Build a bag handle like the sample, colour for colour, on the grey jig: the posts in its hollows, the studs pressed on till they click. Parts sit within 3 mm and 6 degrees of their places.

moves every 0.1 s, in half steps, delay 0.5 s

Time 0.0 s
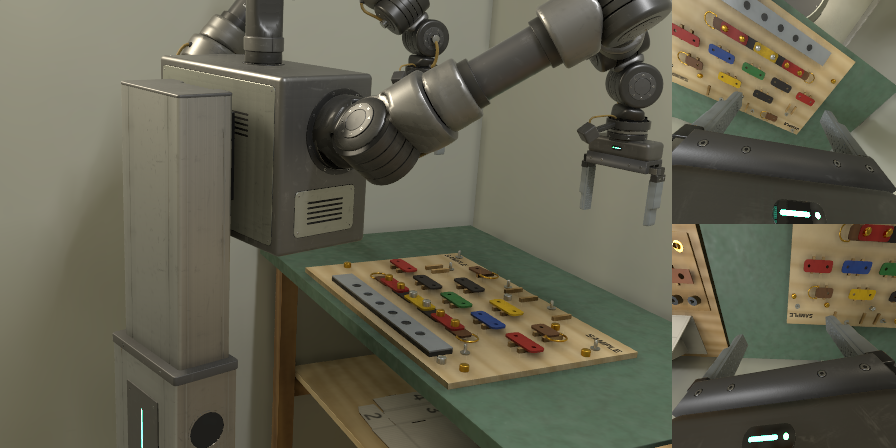C515 R619582602500600500436500577110e593494547 L543572682500600500436500577110e483472692

hold
R500496500 L500496500
R500486500e500486500 L500486500e500486500
R500470500e500470500 L500470500e500470500
R498456499e500456500 L500456500e500456500
R498444499e498450499 L498446499e496450499
R498442499e496448499 L498442501e494448498
R500446500e498450501 L499446502e496450499
R500452500e500452500 L500452500e500454500
R500456500e500454500 L500456500e502454501
R500456500e500454500 L500456500e502454501
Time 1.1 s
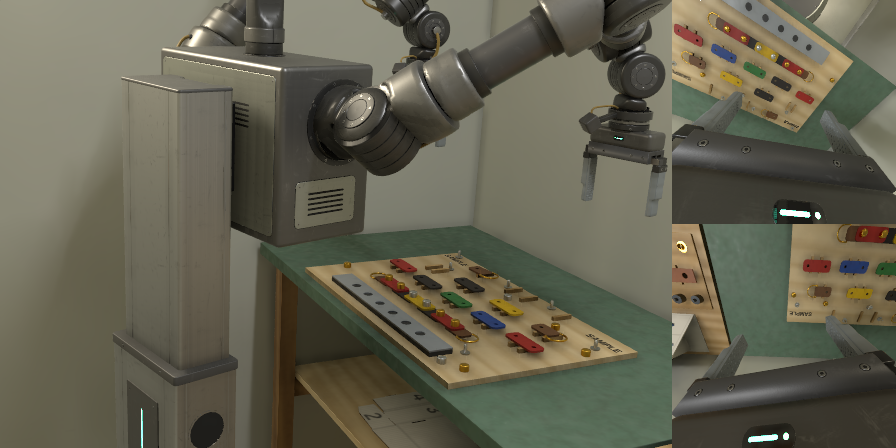C515 R620577602500600500436500577110e593489547 L543567682500600500436500577110e482467692

R500454500e500454500 L498454499e500454500
R500454500e500456500 L498454499e500454500
R498454501e500454500 L498454499e500454500
R498454499e500454500 L500454500e500454500
R500456500e500454500 L500456500e502454501
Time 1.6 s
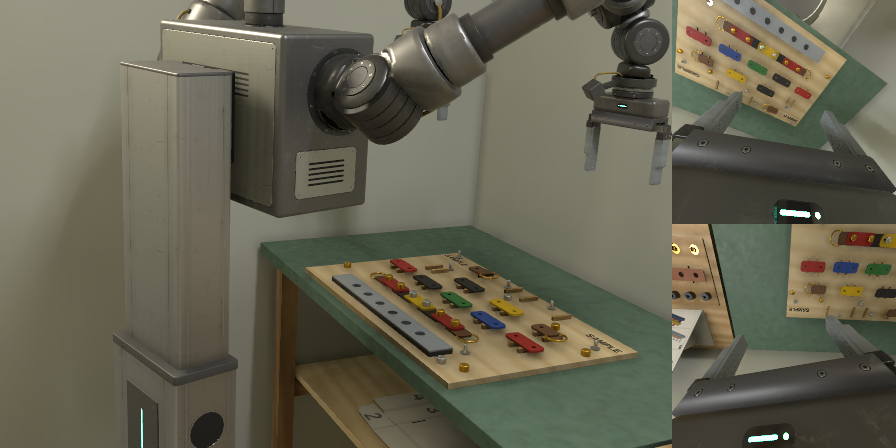C515 R619564602500600500436500577110e592477547 L543554682500600500436500577110e482455691

R500464500e504460501 L500464500e505458504
R500478500e506472502 L500478500e505470504
hold
hold
hold
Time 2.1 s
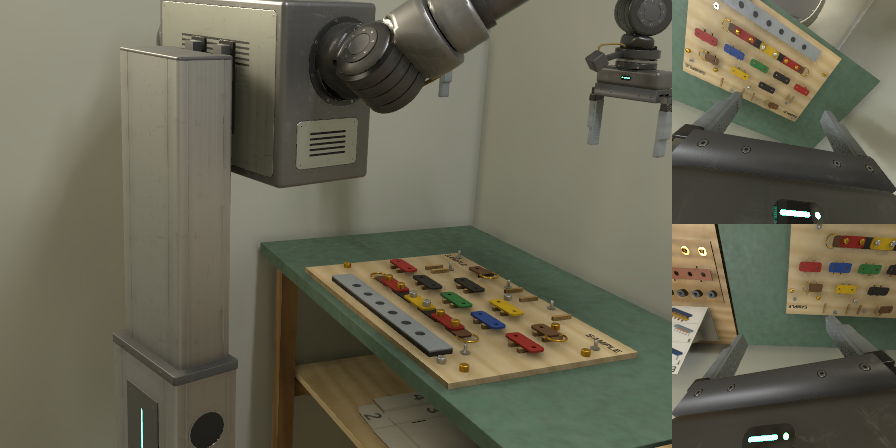C515 R619553602500600500436500577110e592466547 L543542682500600500436500577110e482444691

hold
hold
hold
B499500496
B498500489
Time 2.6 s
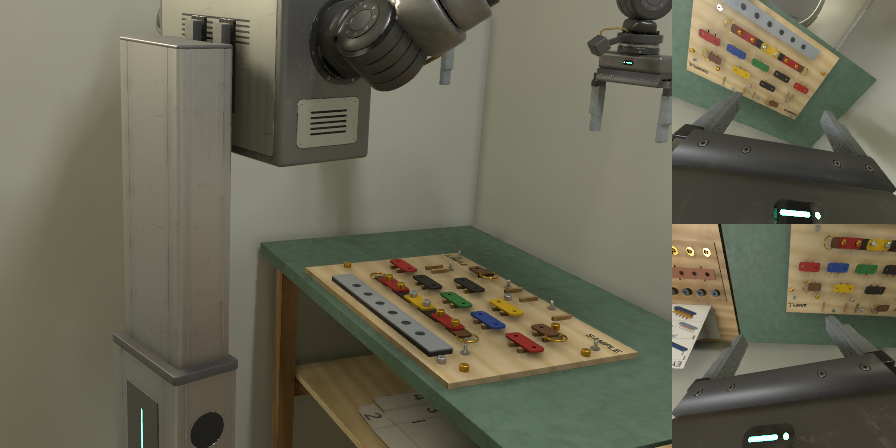C515 R619548601500600500436500577110e593460548 L543538682500600500436500577110e483438692

B497500479
B496500471
B494500463
R500500494 B493500456
B492500449
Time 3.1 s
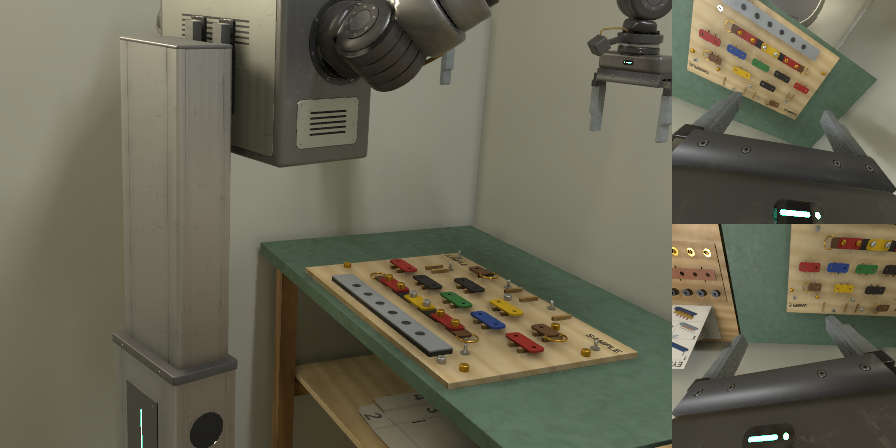C515 R619548600500600500437500577110e592460547 L544538681500600500437500577110e483438692

L499500498 B491500443
R498498499 B489501437
B489501431
R497498497 L499498498 B488501427
B488501425
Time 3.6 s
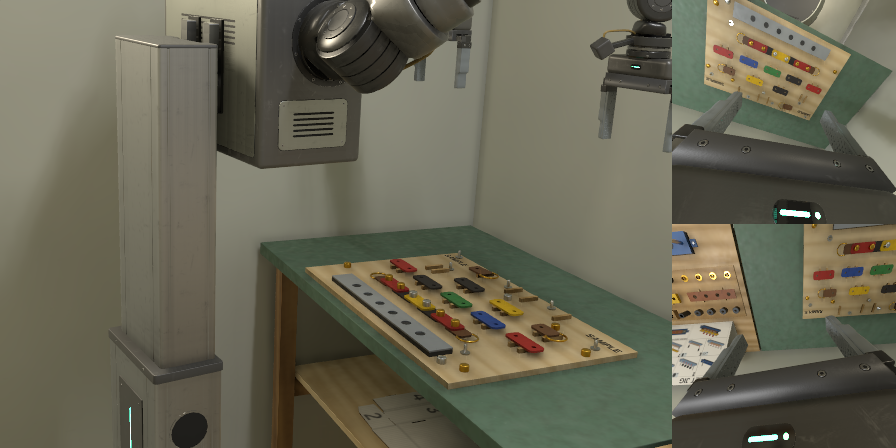C515 R615548578500600500447500585110e583460531 L551538668500600500447500585110e491438687

B487501421
B487501417
B486501417
B486501416
B486501416
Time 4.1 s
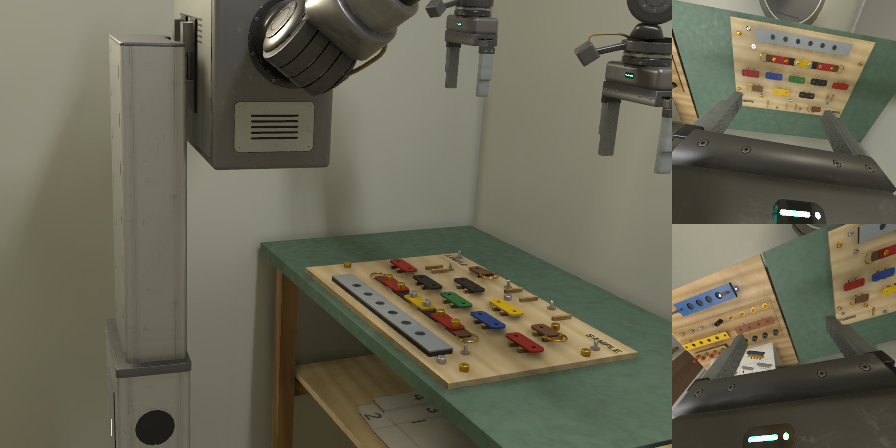C515 R599548537500600500470500595110e557460500 L560538640500600500470500595110e506438674

B487501417
B487501421
B487501423
B488501428
B489501431
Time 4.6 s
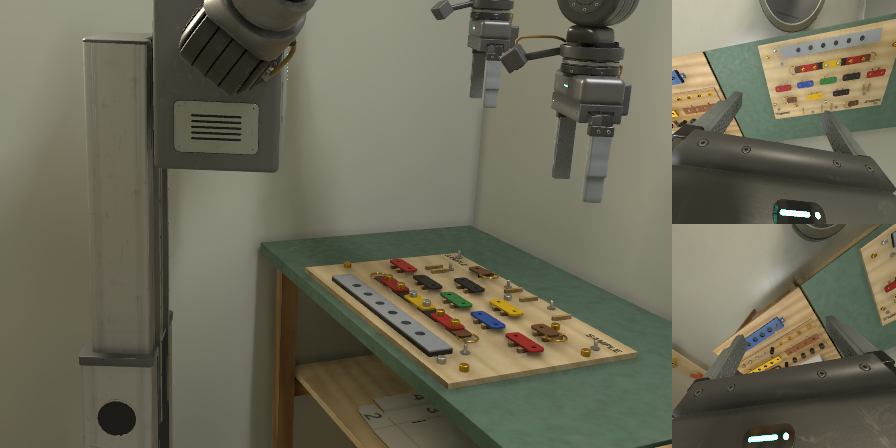C515 R566548494500600500501500600110e516460472 L560538604500600500501500600110e519438653

B490501436
B491501442
B492501449
B493501456
R503500503 B494501465
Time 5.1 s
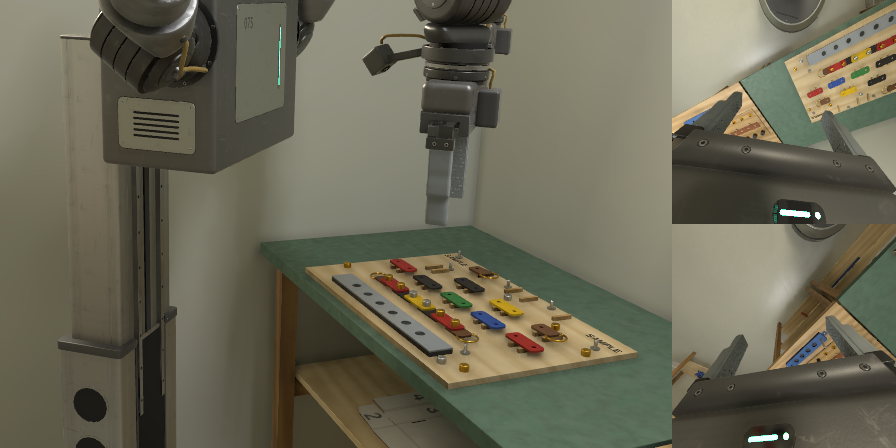C515 R525548465500600500529500596110e469460458 L551538572500600500529500596110e526438631

L503500505 B495501472
B497500480
R503498503 B498500488
R506500502
hold
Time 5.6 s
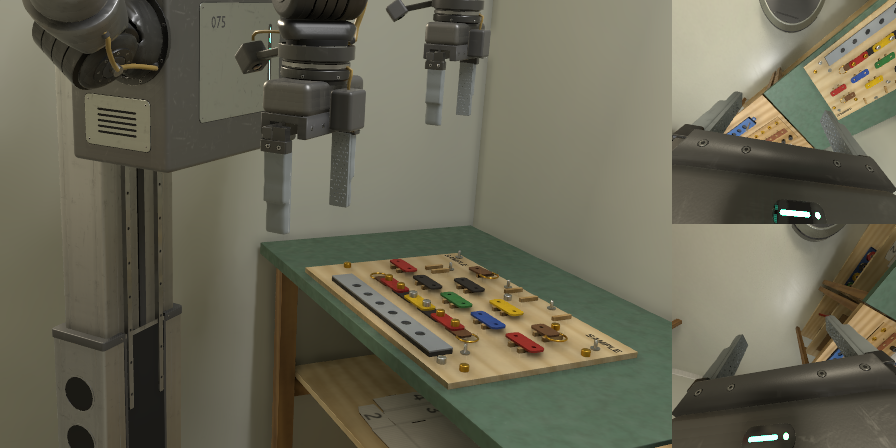C515 R493548452500600500548500588110e435460457 L539538553500600500547500588110e526438614

hold
hold
hold
hold
L513516512500490500460
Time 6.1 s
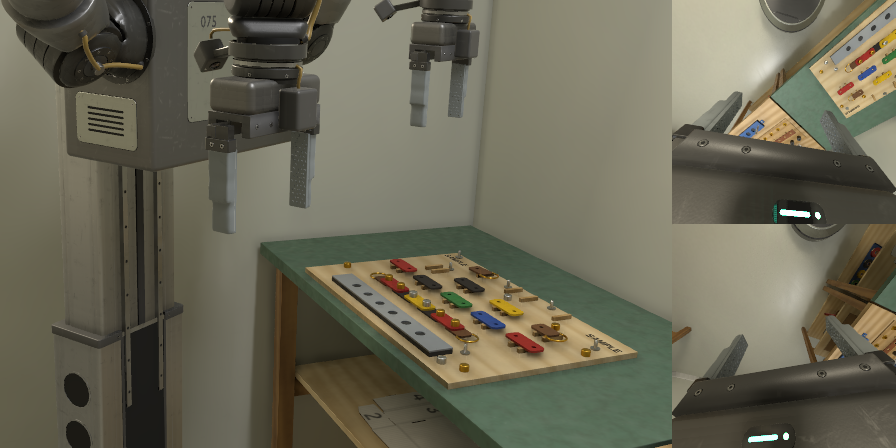C515 R484548450500600500552500585110e425460458 L535538548500600500552500585110e525438609

L532536526500478500460
L555558542500462500460e562532517
L567570550500454500460e592552527
L576578556500448500460e612574537
L575582558500448500460e611582543
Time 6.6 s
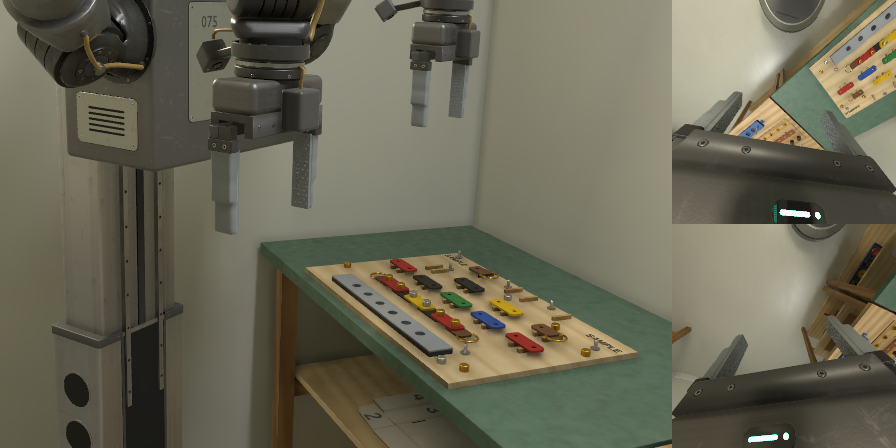C515 R485548450500600500552500585110e425460458 L536538548500600500552500586110e526438609

L573582558501448498460e601588547
L571580557501448498471e594592551
L571578557501448498500e585596554
L573578558500448500500e571592553
L573582558500448500500e560592554
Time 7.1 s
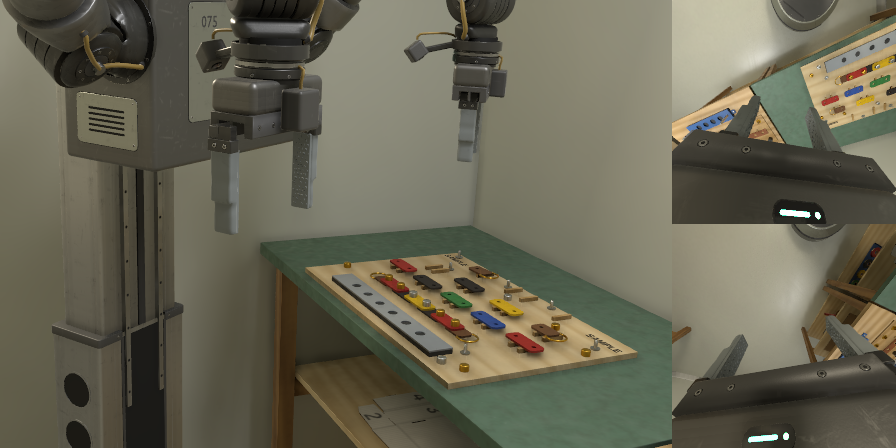C515 R485548450500600500552500585110e425460458 L550553559499600500519500598057e542448614

L574580556500448500500e550588553
L574580556501448498500e541582549
L574578556501448498500e536586551
L573580558501446498500
L573582558500446500500
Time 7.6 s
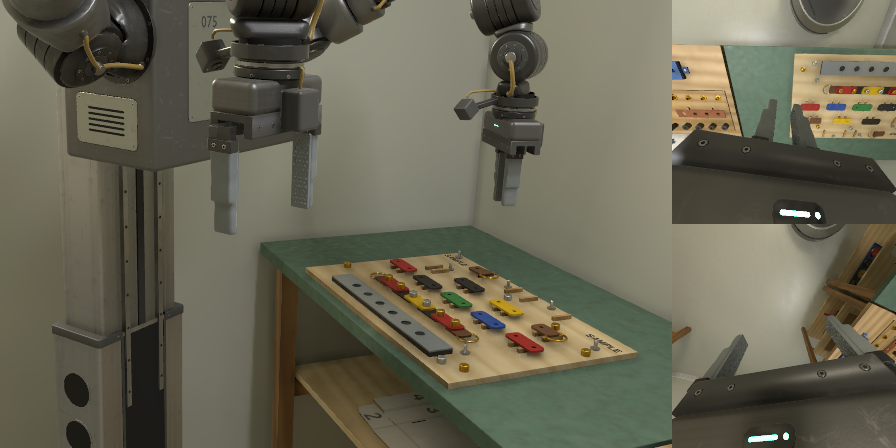C515 R485548450500600500552500585110e425460458 L568573573499600500475500597021e565471626

L574580556499448498500
L573582558499448498500
L573580558501448498500
L573580558500448500500
L574580554498448499500
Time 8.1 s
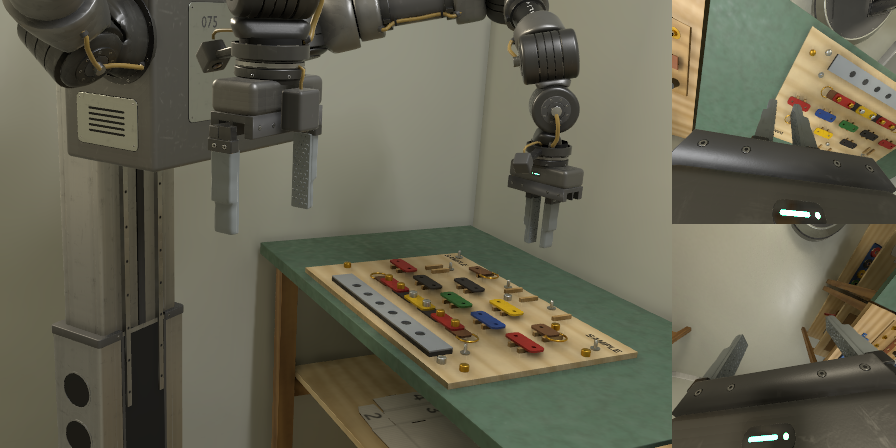C515 R485548450500600500552500585110e425460458 L586593587499600500435499576021e575492639

L574580554499448498500e504580509
L572580553501448498500e496582499
L570582555501450498500
L563584549498454499500
L554580538498462499500
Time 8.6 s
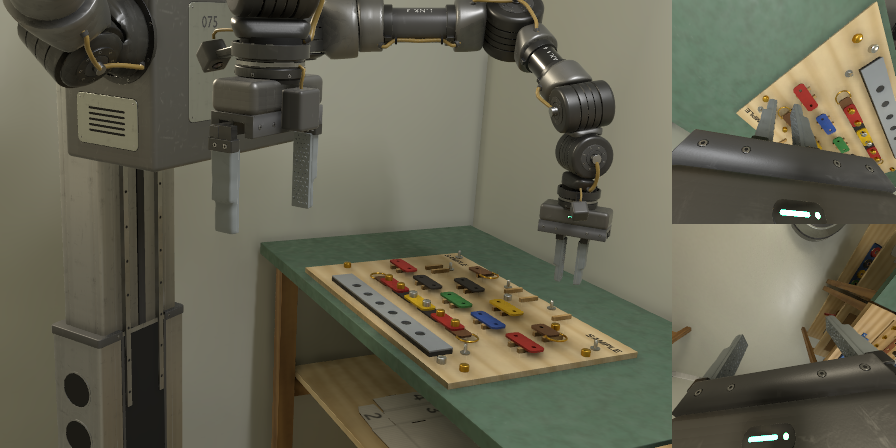C515 R485548450500600500552500585110e425460458 L604613601499600500409499541021e577508645

L533568522501476498500
L515552506501490498500
L505530497
hold
hold
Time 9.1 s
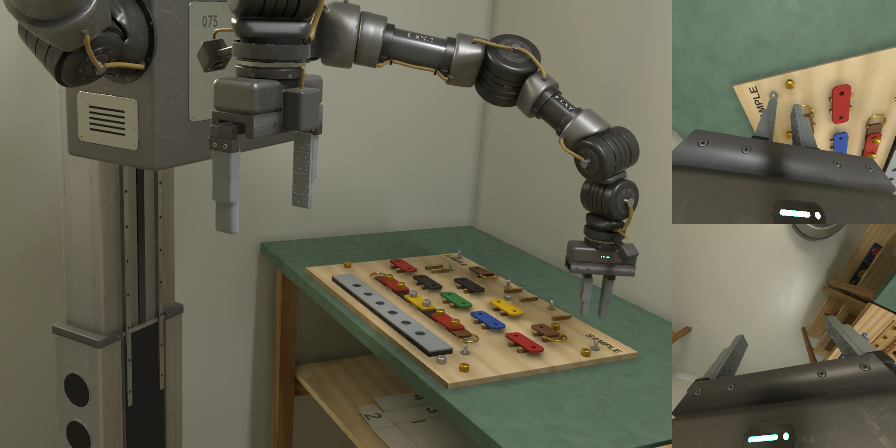C515 R485548450500600500552500585110e425460458 L620633615499600500400499500021e576528643

hold
hold
L498512499
L497524503
L497528503
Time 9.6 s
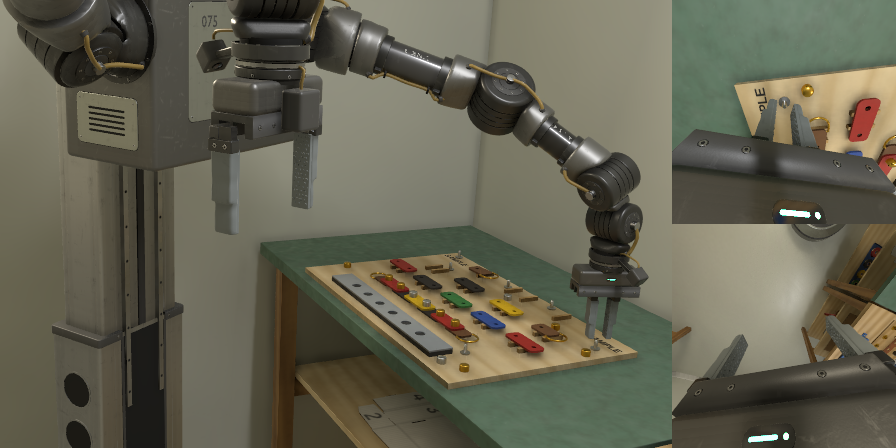C515 R485548450500600500552500585110e425460458 L624642617500600500400500493021e573539636

L499518502500500500479
L500510500
hold
hold
L498498499
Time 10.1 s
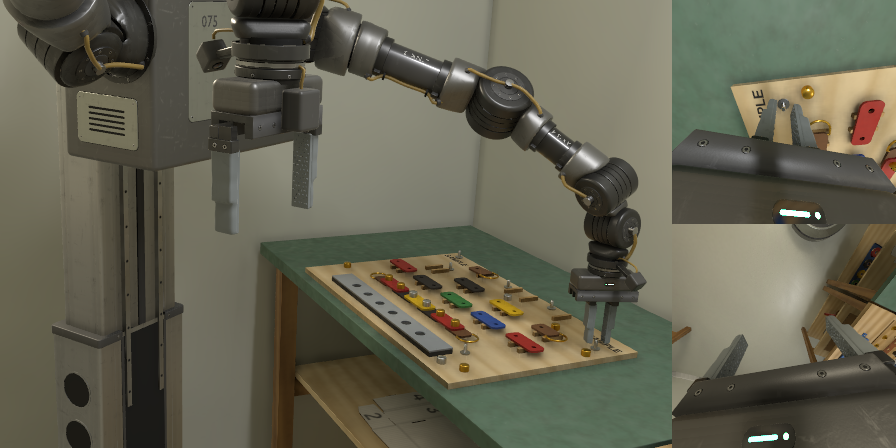C515 R485548450500600500552500585110e425460458 L623645617500600500400500493021e573541635

L489480501500492500500
L473464501500482500500
L437462503500456500500
L399474503498432499500
L378486506498416499500
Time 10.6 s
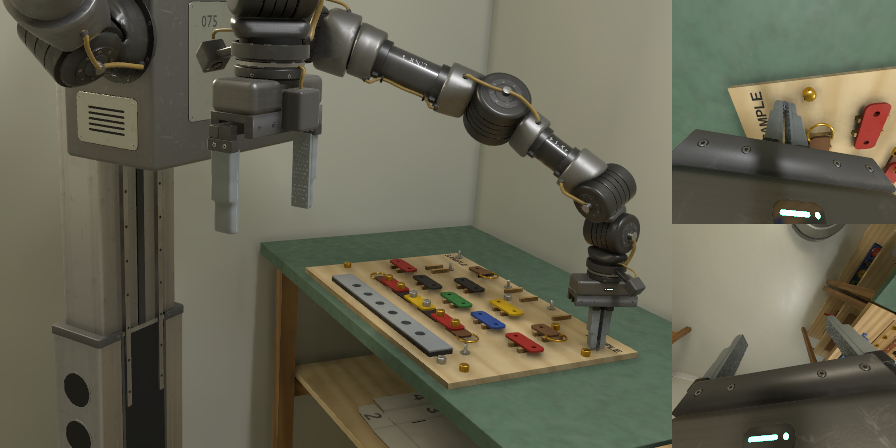C515 R485548450500600500552500585110e425460458 L623647617500600500400500493005e572544633

L374494505498414501500
L372500504499412502500
L373500502499412502500
L372502504499410502500
L370502506499410502500
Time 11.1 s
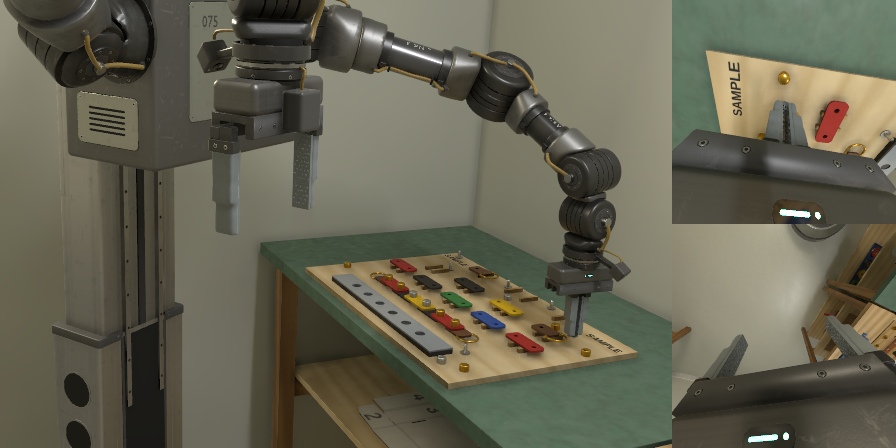C515 R485548450500600500552500585110e425460458 L610641617501600500408501460005e575536651

L372502504499412502500
L372500504499412502500
L379502504499414502500
L389504503499422502500
L415508501499440502500
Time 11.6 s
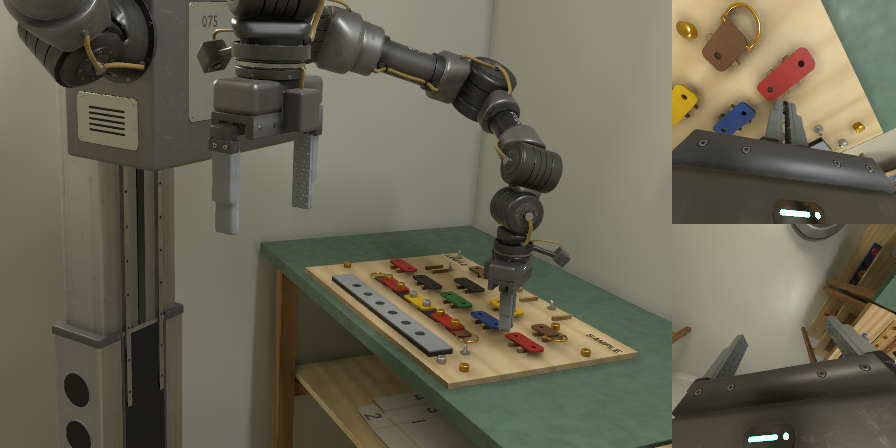C515 R485548450500600500552500585110e425460458 L579640618501600500460500409005e571539669

L441512502499458502500e495520486
L468510502500476500500
hold
hold
hold
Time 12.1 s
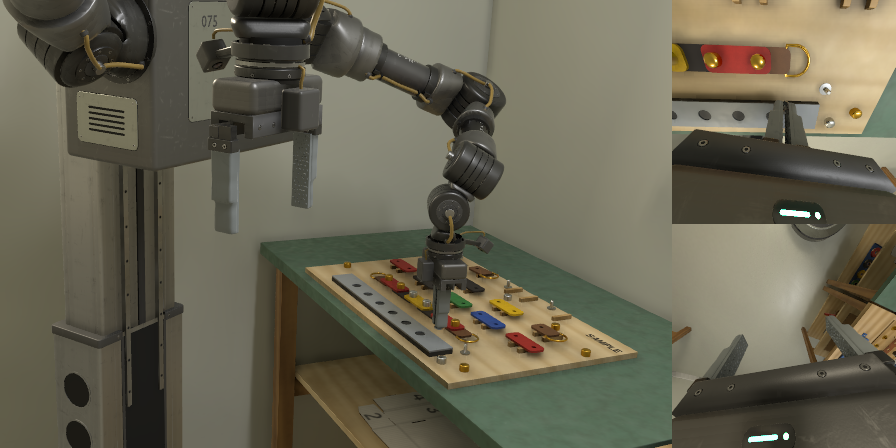C515 R485548450500600500552500585110e425460458 L550641619501600500527499404005e567547673

L499502504501500502500
L498504508
L498506508
L499508504
L499512502
L500514500
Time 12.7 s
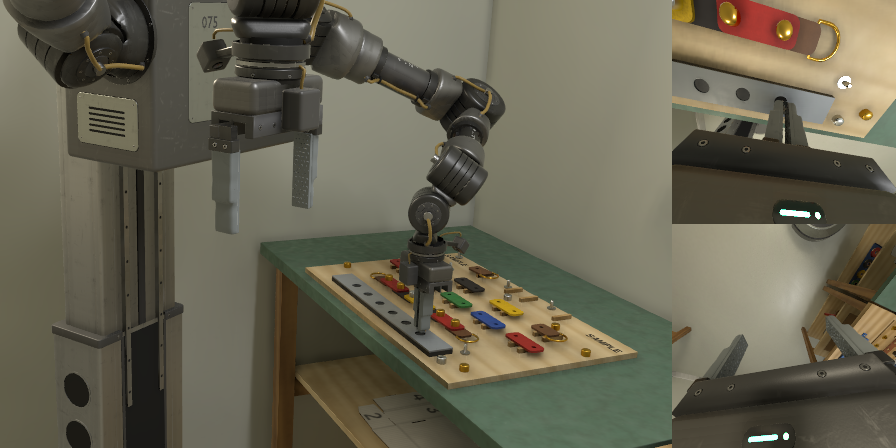C515 R485548450500600500552500585110e425460458 L544642619501600500541499409005e567550671

hold
L500504500
hold
hold
L500504500500500500510
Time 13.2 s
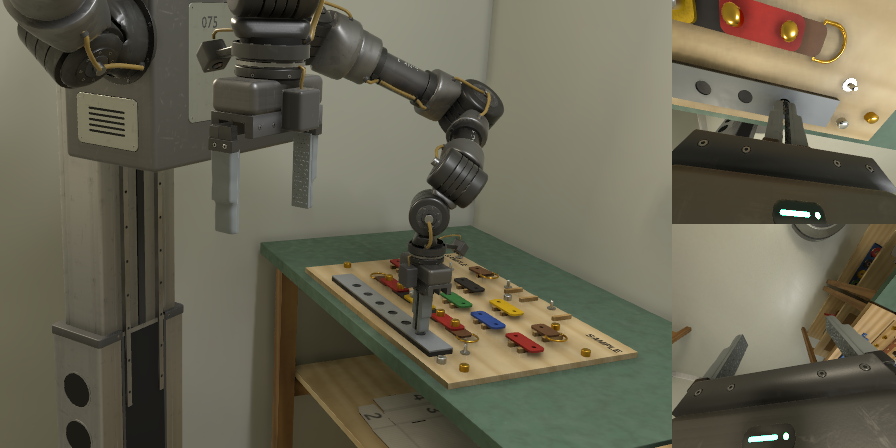C515 R485548450500600500552500585110e425460458 L544644620500600500541500409005e566551672

hold
hold
hold
L500486500
L500466500
L510446492e519460491
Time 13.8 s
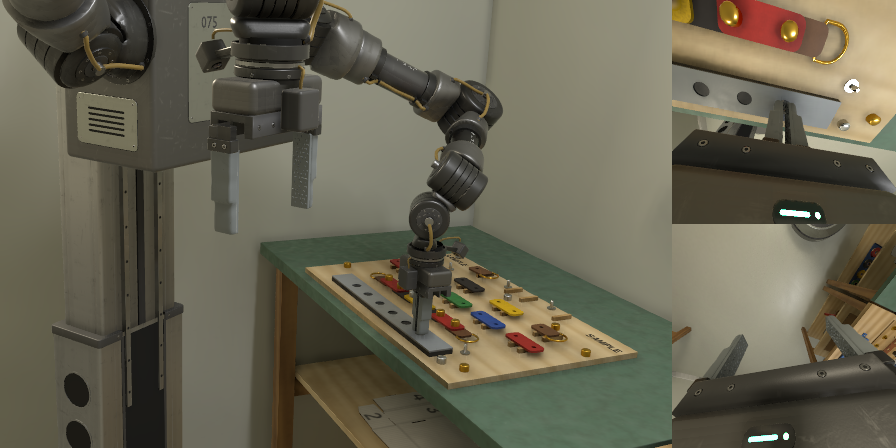C515 R485548450500600500552500585110e425461458 L544645620500600500541500409009e566551672

L529436477e530438475
L553446459500500500506e532436461
L574470444e525454455
L579504441
L568530450
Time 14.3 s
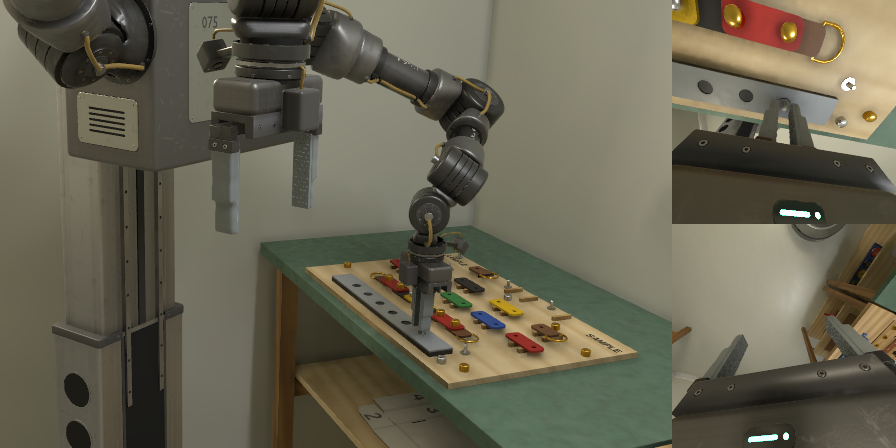C515 R485548450500600500552500585110e425460458 L544641620500600500541500409015e567550672

L544546469
L520548487
L505536497
hold
L498504499
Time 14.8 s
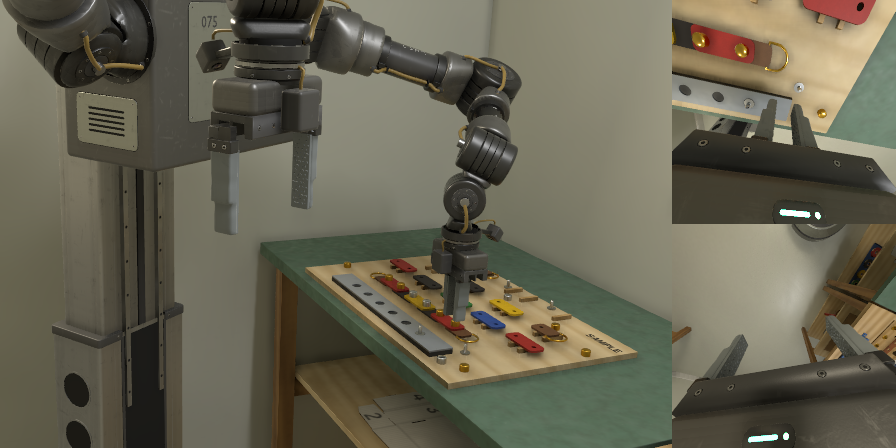C515 R485548450500600500552500585110e425460458 L559634609500600500541500409021e573539664

hold
hold
L500514500
L498526499
L498528501
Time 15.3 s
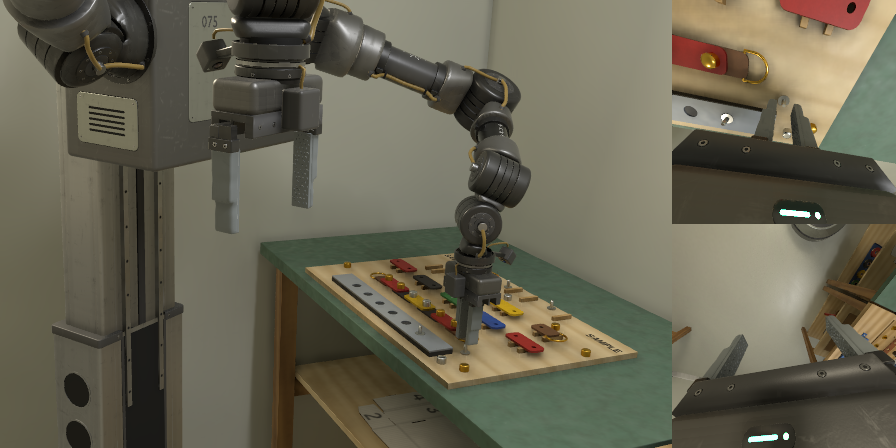C515 R485548450500600500552500585110e425460458 L563642606500600500541500409021e572544659

L500518500
L502508501
hold
hold
L499500502500500500479
hold
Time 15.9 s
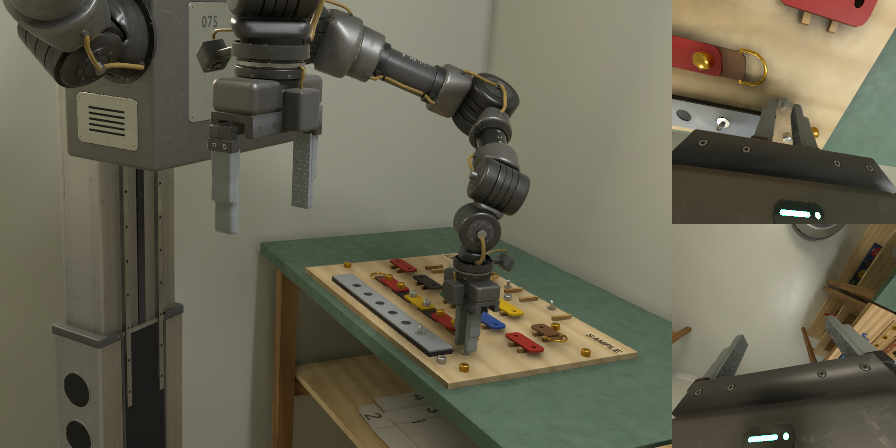C515 R485548450500600500552500585110e425460458 L562646606500600500541500409021e571547659

L500500500
hold
L498496499
L497478503
L491460510
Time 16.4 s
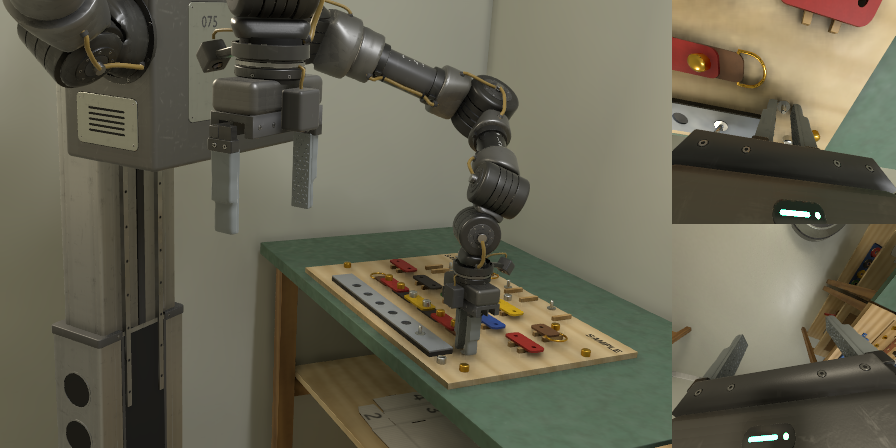C515 R485548450500600500552500585110e425460458 L563647606500600500541500409013e571547659

L468456535
L441468563
L426482581e488492567
L422494586e483498568
L426502581e480504565
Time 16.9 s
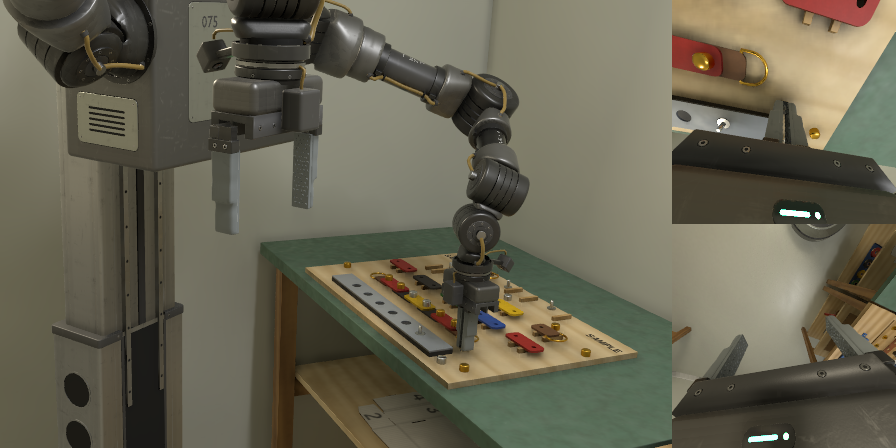C515 R485548450500600500552500585110e425460458 L562645607500600500541500409005e571547659

L434508575e475510560
L452514553e480510544
L468518535
L485514517
hold
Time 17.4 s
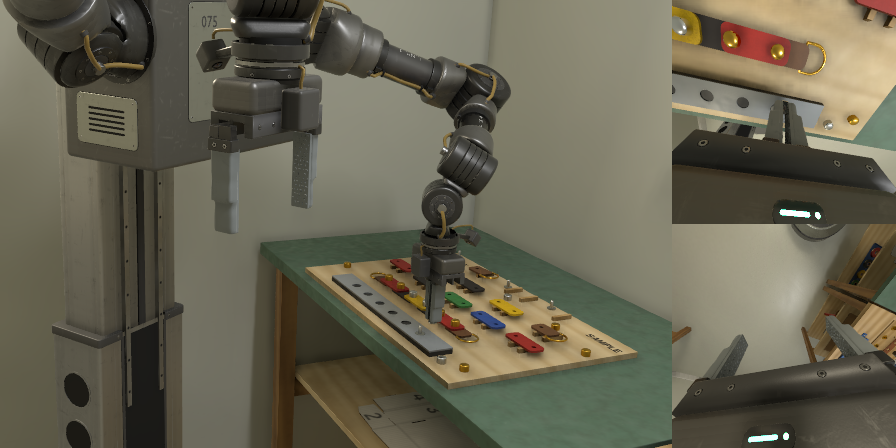C515 R485548450500600500552500585110e425460458 L547639623500600500541500409005e569543672

hold
L501500498
hold
hold
L500506500
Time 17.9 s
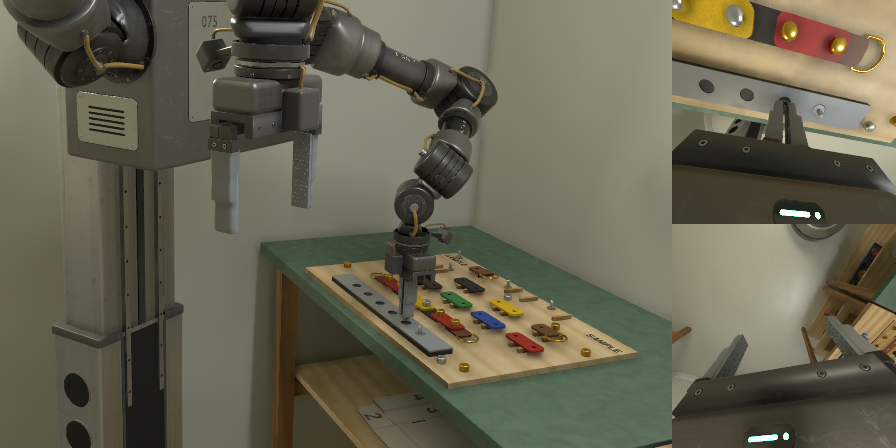C515 R485548450500600500552500585110e425460458 L538642633500600500541500409005e565546682

L500512500
L500516500
L498514499
L500510500
hold
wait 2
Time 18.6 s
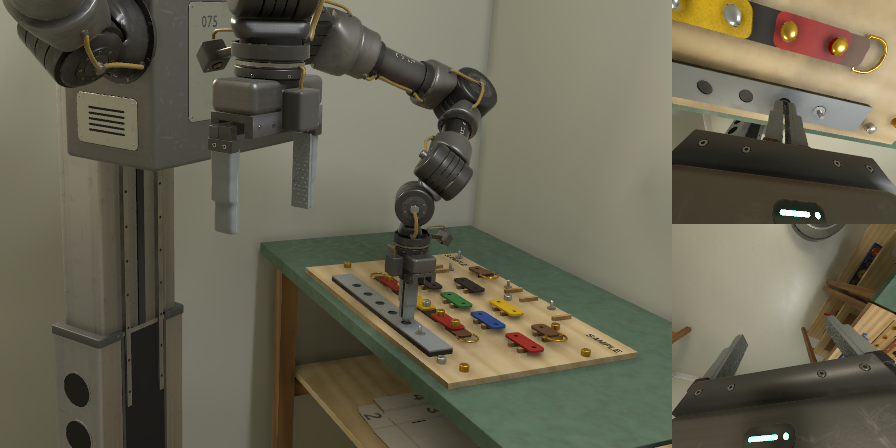C515 R485548450500600500552500585110e425460458 L538643633500600500541500409005e564546682

hold
L500502500500500500510
hold
hold
hold
